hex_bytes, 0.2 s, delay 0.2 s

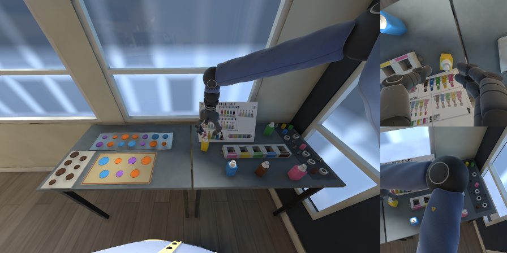R 108 561 572, 1 100 0, -92 1 39, 55, tips 0 -39 176, 15 38 178, -15 38 178. Base. Camera 1527, 0 66 75, 100 0 0

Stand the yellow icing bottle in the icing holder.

7C58509AC7FF8067EEA27800800800800800800800800800800800800
